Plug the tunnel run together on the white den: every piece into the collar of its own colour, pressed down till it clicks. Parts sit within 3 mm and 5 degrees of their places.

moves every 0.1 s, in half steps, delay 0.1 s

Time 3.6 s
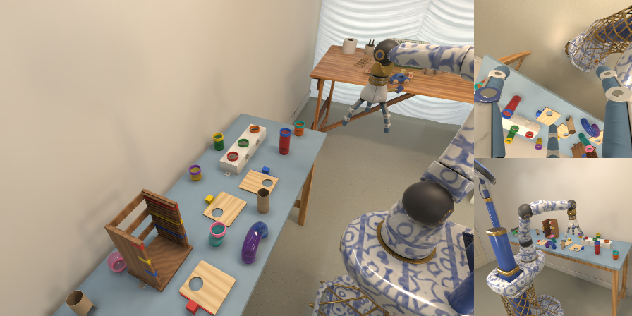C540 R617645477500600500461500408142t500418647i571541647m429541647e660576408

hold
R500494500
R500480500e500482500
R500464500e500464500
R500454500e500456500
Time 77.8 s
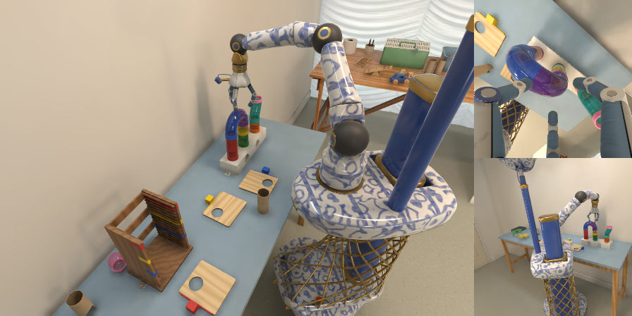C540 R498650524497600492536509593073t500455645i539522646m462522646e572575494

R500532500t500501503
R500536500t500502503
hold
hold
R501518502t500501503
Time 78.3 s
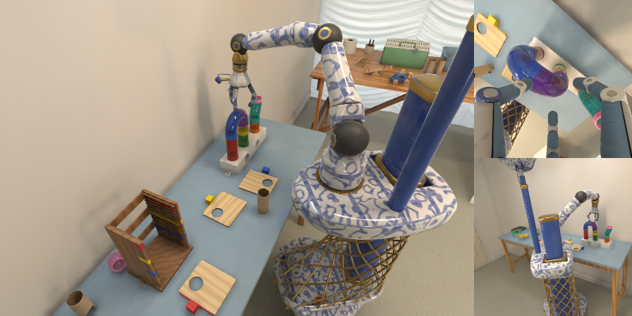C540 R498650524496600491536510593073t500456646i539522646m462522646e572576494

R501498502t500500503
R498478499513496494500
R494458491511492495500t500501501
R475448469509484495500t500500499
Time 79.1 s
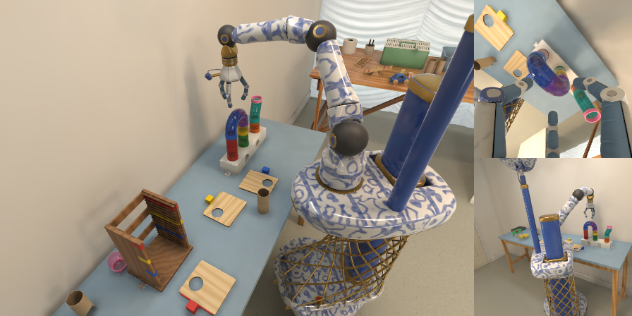C540 R490639515503600499519500598073t500455647i539522646m462522646e564571488

R436502426504466491500
R440506431504468491500
R446506440502472493500
R469504463501482496500
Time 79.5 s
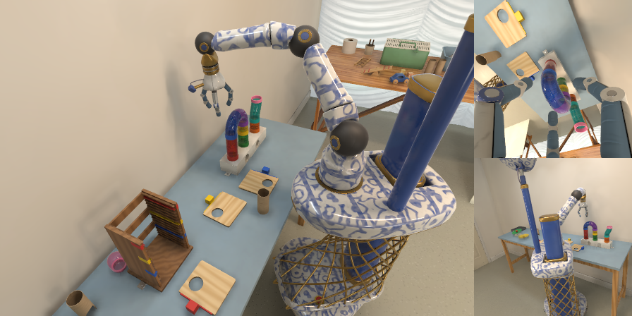C540 R478638501509600503497497600073t500455647i539522646m462522646e551574484

hold
hold
hold
hold
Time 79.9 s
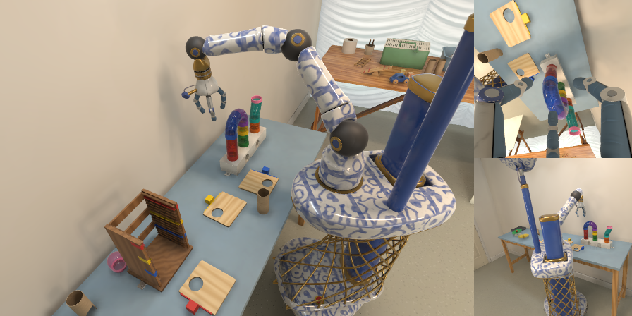C540 R472639494511599505486496599073t500455647i539522646m462522646e546575483

R500500500 B502503500
B507509500
B512515500
B517521500
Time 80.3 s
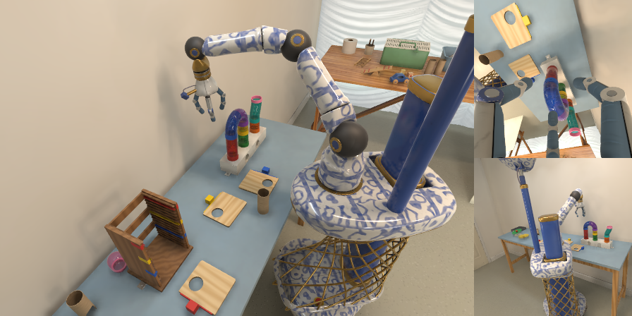C540 R471639492511599505486496599073t500455647i539522646m462522646e545575481

B521527501
B525532501
B528537500
B532542500
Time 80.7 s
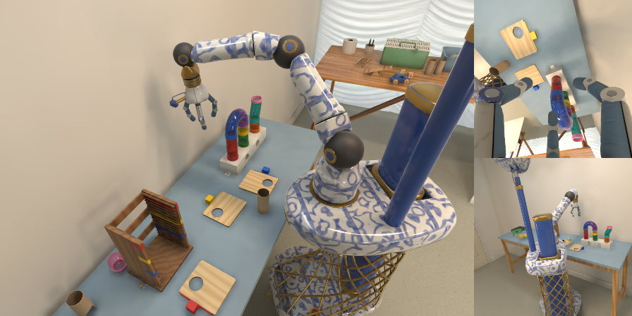C540 R463639478511599505486496599073t500455647i539522646m462522646e538575469

B536546500
B539549501
B540552501
B541554501
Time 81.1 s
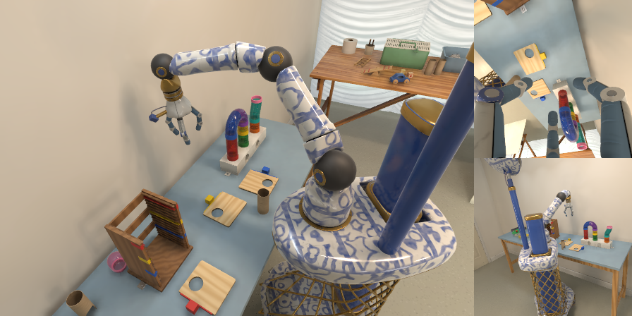C540 R450639455511599505486496599073t500455647i539522646m462522646e526575447

B543555500
B544556500
B544556500
B543556501
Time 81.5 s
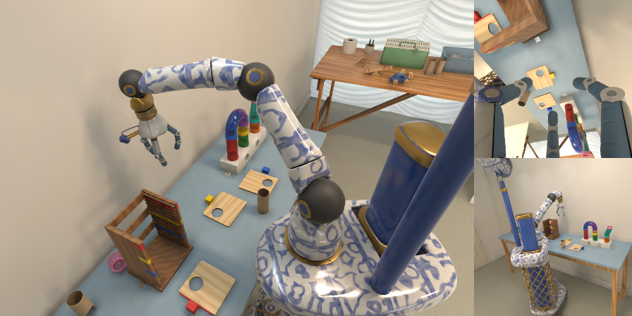C540 R435639428511599505486496599073t500455647i539522646m462522646e511575421

B542555501
B541552501
B539549500
B536546500
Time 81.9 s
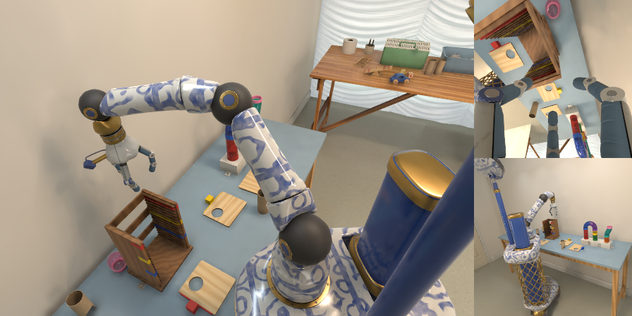C540 R420639402511599505486496599073t500455647i539522646m462522646e496575394

B533543500
B530539501
B526533501
B522527500
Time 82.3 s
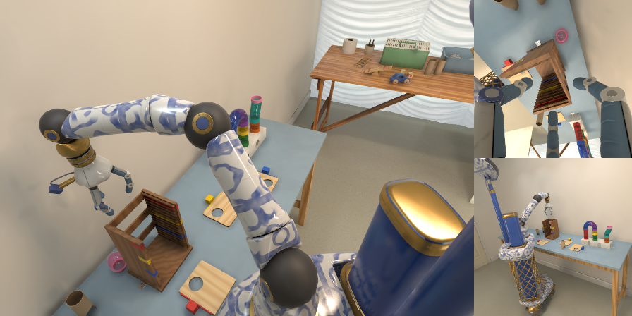C540 R409639382511599505486496599073t500455647i539522646m462522646e484575373

B517522500
B512517500
B508510500
hold
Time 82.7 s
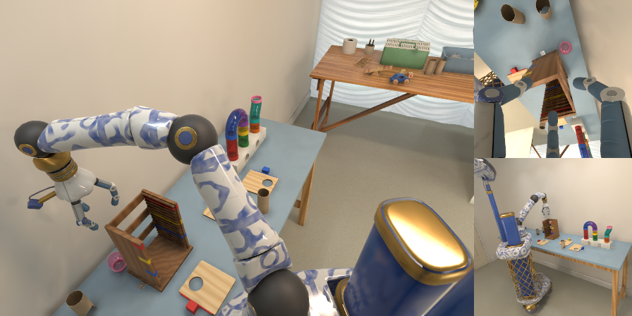C540 R404639373511599506486496599073t500455647i539522646m462522646e478575362

hold
hold
hold
hold
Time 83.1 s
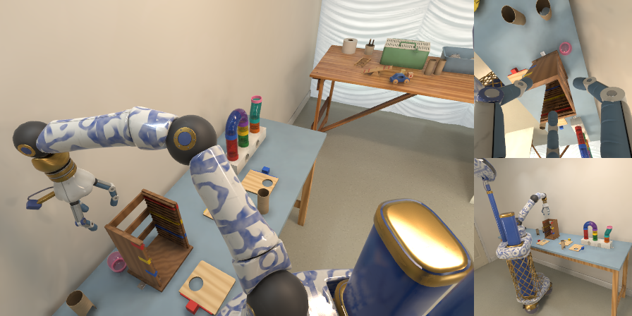C540 R404639372511599505486496599073t500455647i539522646m462522646e478575361

hold
hold
R481526497501490498500
R460552498502482493500
R447566512502474491500
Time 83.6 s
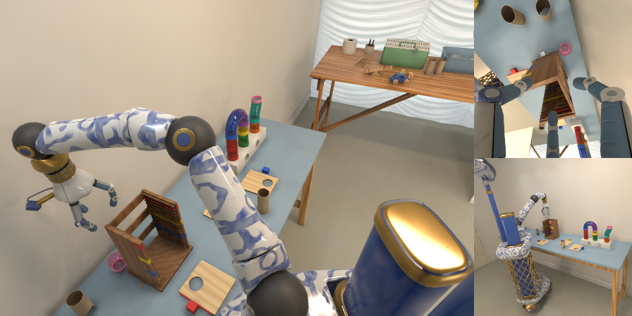C540 R402641372511599506483496598073t500455647i539522646m462522646e476577361

R449570524502470491500
R464582526502468491500
R474592519502470491500
R485596512502482493500
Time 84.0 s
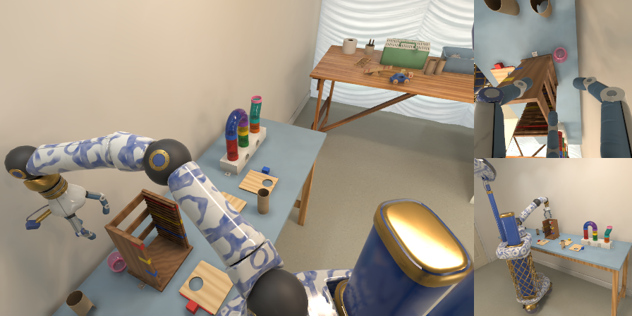C540 R392657376517598510462497593073t500455647i539522646m462522646e462591362

R490598509501492498500
R493596506
R497590503
R498574501
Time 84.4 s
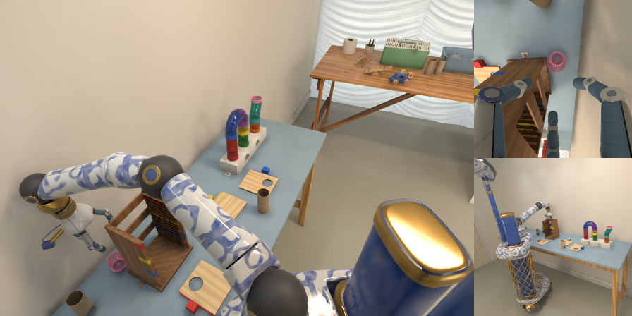C540 R390678378520597512454499589073t500455647i539522646m462522646e457602364

R500558500
R501538502
R500522500
R500510500
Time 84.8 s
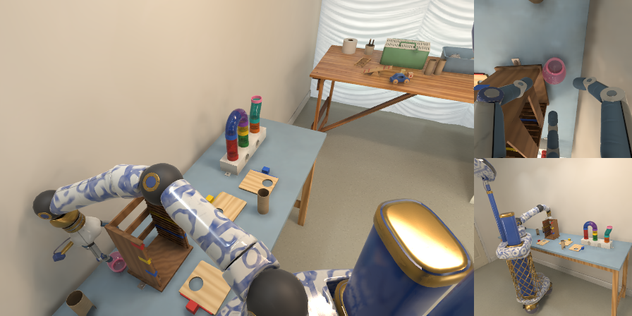C540 R390691379519597512454498589073t500455647i539522646m462522646e455609365

hold
hold
hold
R506520498
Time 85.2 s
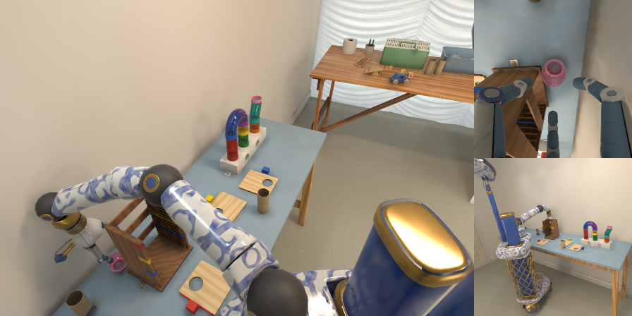C540 R390693379519597512454498589073t500455647i539522646m462522646e455609365

R510542499
R508556500
R502558499
R500550500
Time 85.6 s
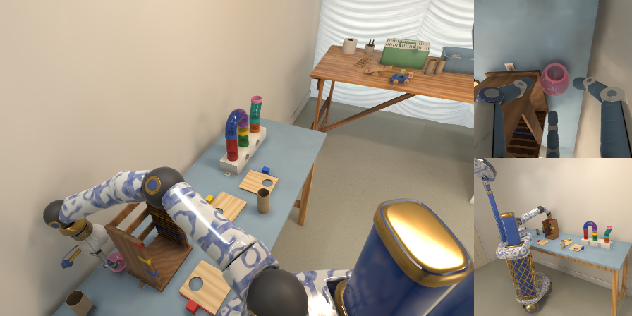C540 R391702378519597512454498589073t500455647i539522646m462522646e455612366

R500536500
R502520499
R500508500
hold
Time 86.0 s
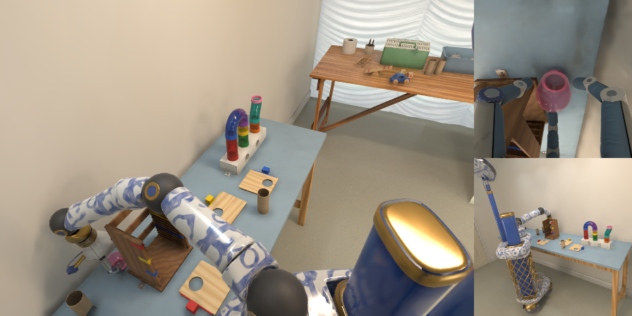C540 R391709378519597512454498589073t500455647i539522646m462522646e454617366

hold
R500500500
hold
Rt500503500i498499500m502499500
Rt500505500i496498500m504498500
R499502498t500505500i496498500m504498500
Rt500505500i496498500m504498500
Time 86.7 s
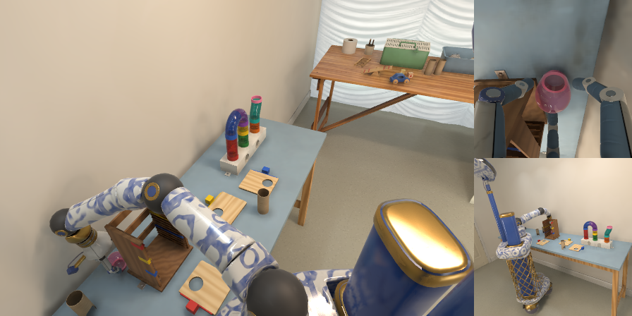C540 R391709378519597512454498589068t500458647i537521646m464521647e454618366

Rt500506500i496498500m504498500
R500498500t500506500i496498500m504498500
Rt500506500i496498500m504498500
Rt500506500i496498500m504497500
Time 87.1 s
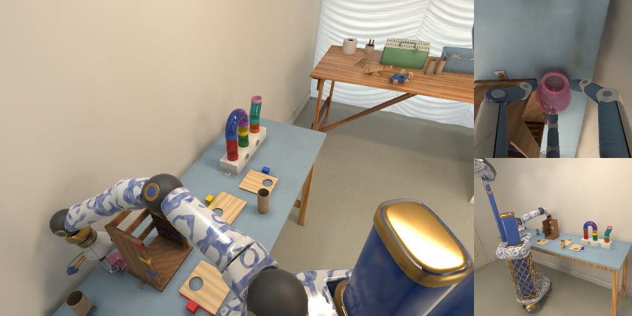C540 R391709378519597512454498589057t500465647i532519647m468519647e454618366

Rt500506500i496497500m504497500
Rt500502499i499499500m501499500
R500494500t500507497i491494497m509495497
R500474500t500514495i483490494m517491494
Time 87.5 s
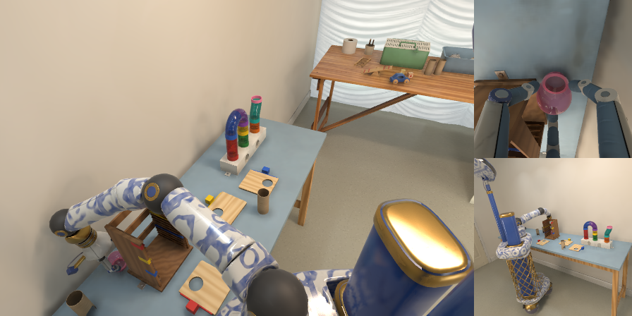C540 R391709378519597512454498589054t500467647i531519647m469518647e454618366

R502448499t500518493i478487491m522488491
R502420499t500517494
R500402500m520488492
R501392502
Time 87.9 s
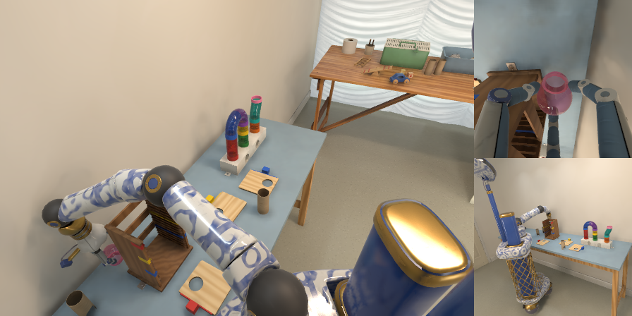C540 R391696378519597512454498589050t500469646i530518646m471517646e456611366

R503390503
R503390503
R504390505
R505390505
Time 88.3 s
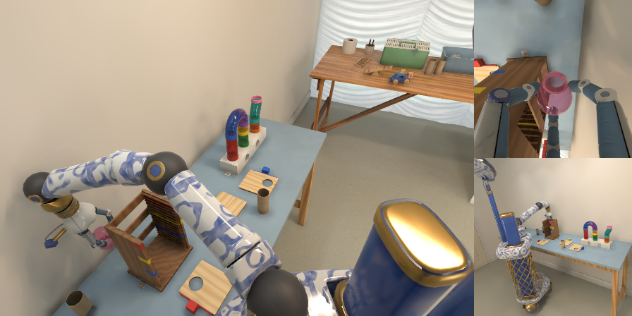C540 R391675379519598512454498589050t500469646i530518646m471517646e459600365

R506392507
R509392510
R510392514
R513394517
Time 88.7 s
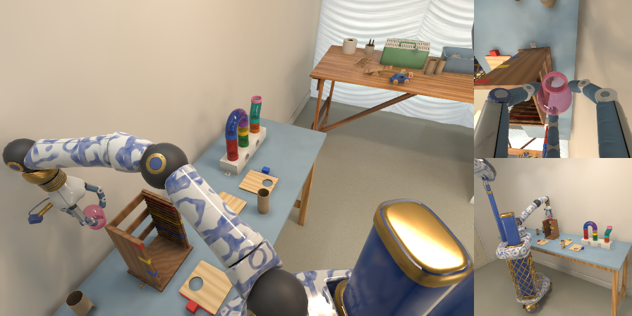C540 R393648381519598512454498589050t500469646i530518646m471517646e461591361

R518398522
R530408535
R541428551
R547474560
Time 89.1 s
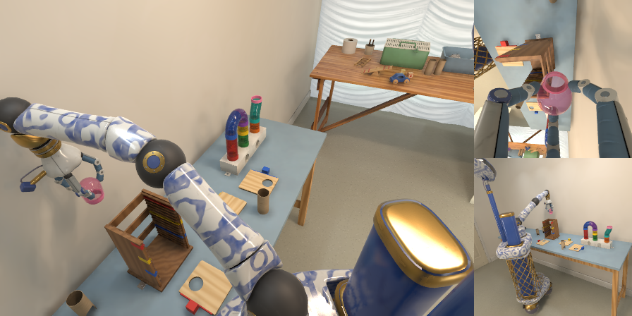C540 R398627387519598511454498589050t500469646i530518646m471517646e462586357

R544516556
R528522536
hold
hold
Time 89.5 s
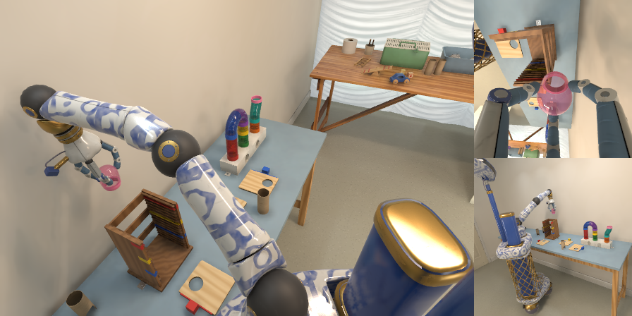C540 R406628396519597511454498589050t500469646i530518646m471517646e468584362

hold
hold
B499499500
R500500500 B497496500
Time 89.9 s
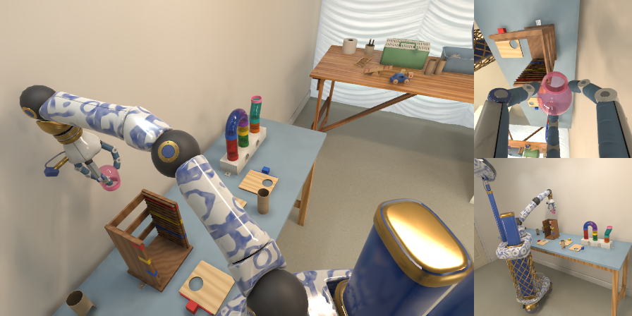C540 R406628396519597512454498589050t500469646i530518646m471517646e468584362

B495493500
B492491500
B490489500
B489486500
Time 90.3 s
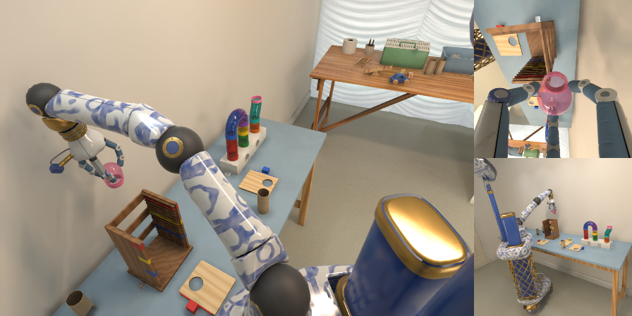C540 R408628400519597512454498589050t500469646i530518646m471517646e470584365

B487484500
B484481500
B482479500
B481477500
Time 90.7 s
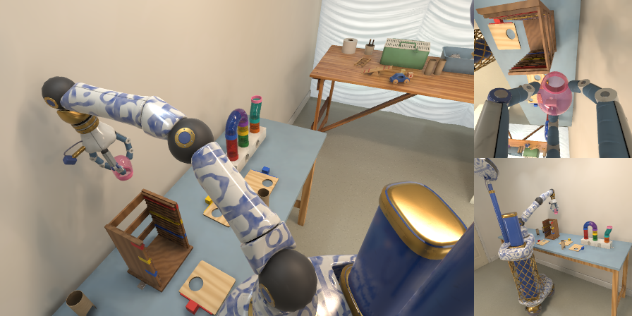C540 R413628408519597512454498589050t500469646i530518646m471517646e475584373

B480475500
B478473500
B476471500
B474470500
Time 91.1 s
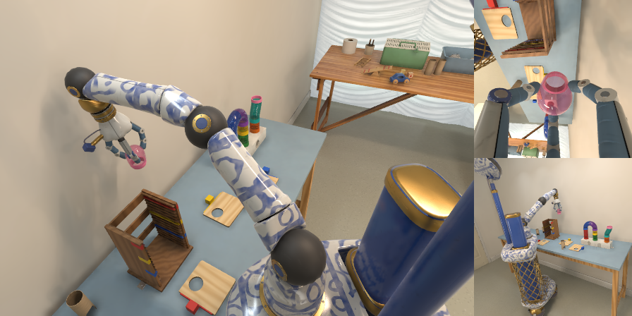C540 R420628420519597512454498589050t500469646i530518646m471517646e482584385

B473468500
B473467499
B472465499
B470464500
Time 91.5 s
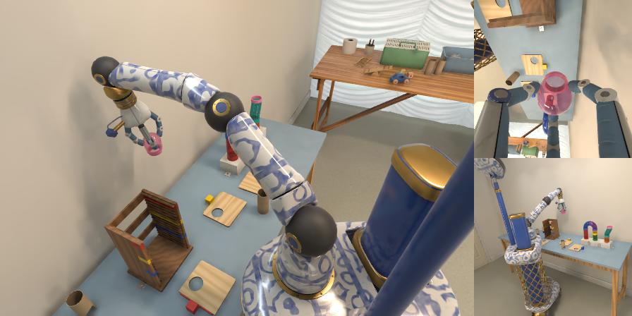C540 R430628436519597512454498589050t500469646i530518646m471517646e491584400

B469463500
Rt500515495i478488491 B469463500
B469463500
B469462500
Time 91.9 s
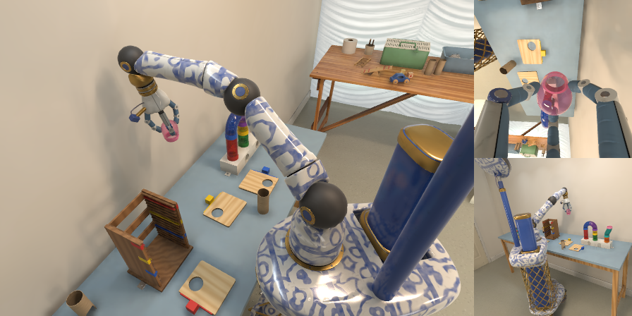C540 R439628452519597512454498589050t500469646i530518646m471517646e502584418

B468461500
B468461500
B468462500
B469463500
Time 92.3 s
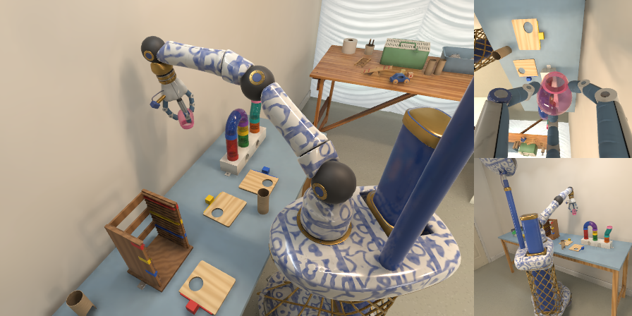C540 R452628473519597512454498589050t500469646i530518646m471517646e513584437

B469463500
Rm521489491 B470463500
B471464500
B471466499
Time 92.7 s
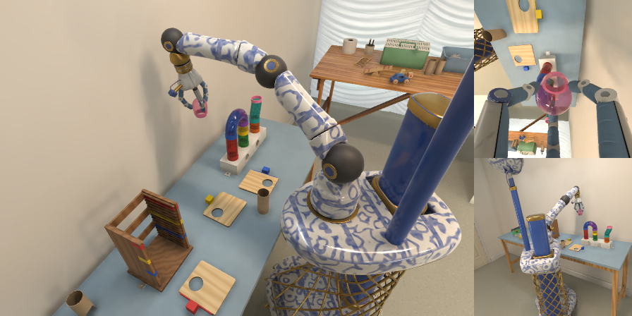C540 R462628491519597512454498589050t500469646i530518646m471517646e524584455

B472467499
B473468500
B475469500
B476471500
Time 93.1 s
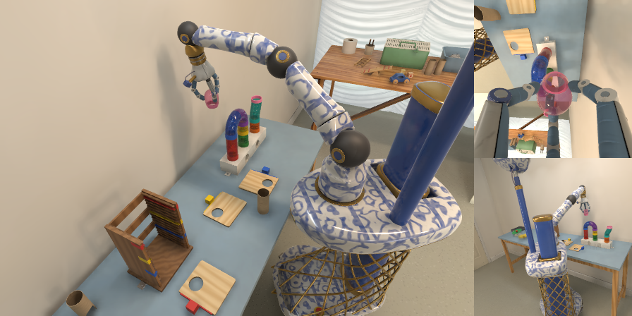C540 R472628507519597512454498589050t500469646i530518646m471517646e534584471

B478473500
B479475500
B481477500
B483479500
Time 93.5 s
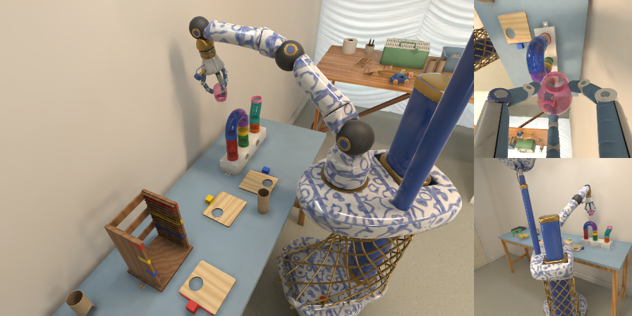C540 R479628519519597512455498589050t500469646i530518646m471517646e542584485

B485481500
B486484500
B488486500
B490489500
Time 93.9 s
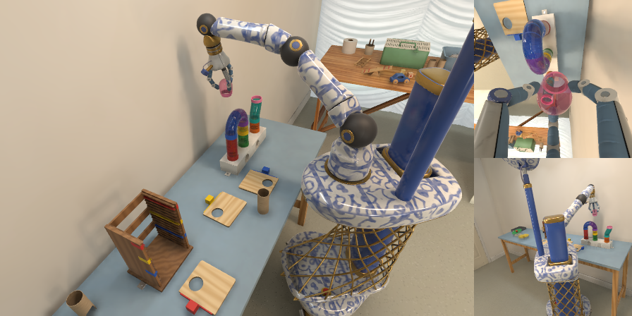C540 R485628529519597512454498589050t500469646i530518646m471517646e547584494

B493491500
B495494500
B497496500
hold
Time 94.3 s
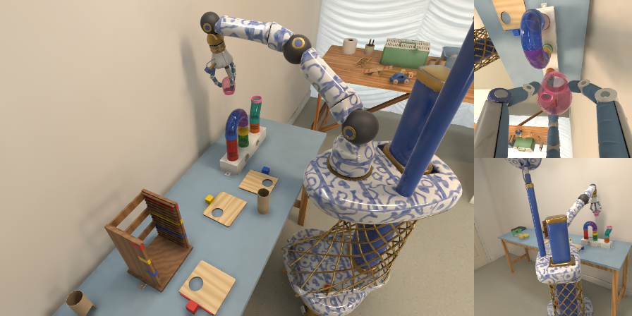C540 R487628533519597512454498589050t500469646i530518646m471517646e550584498

hold
hold
R522506521
R545512544
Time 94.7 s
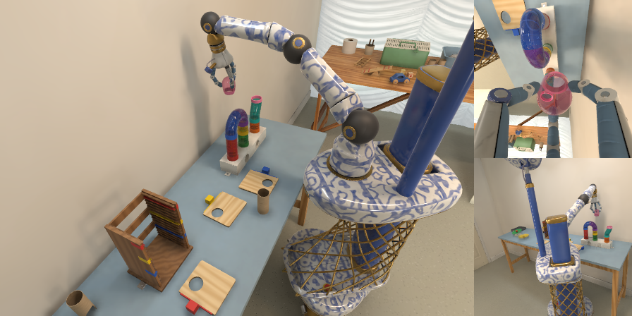C540 R488628533519597512454498589050t500469646i530518646m471517646e550584499

R561514558
R566516561
R569520562
R569522564
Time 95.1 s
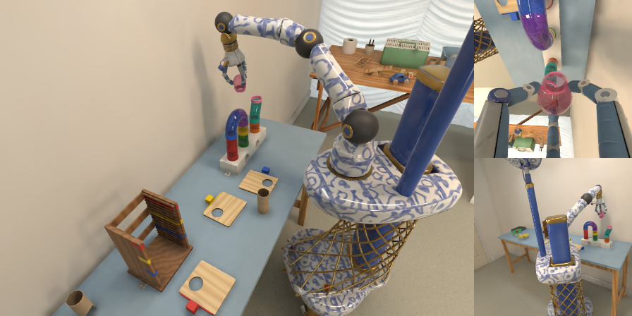C540 R501632546519597512454498589050t500469646i530518646m471517646e561582505

R567524563
R564526561
R558528553
R545528544
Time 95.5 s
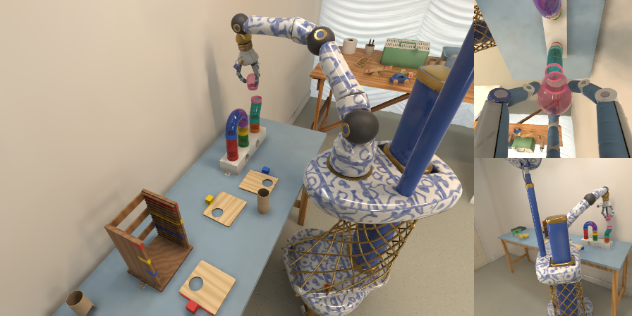C540 R516637559519597511454499589050t500469646i530518646m471517646e572582511

R531526529502500499500
R517524516
R505516505
R501510502
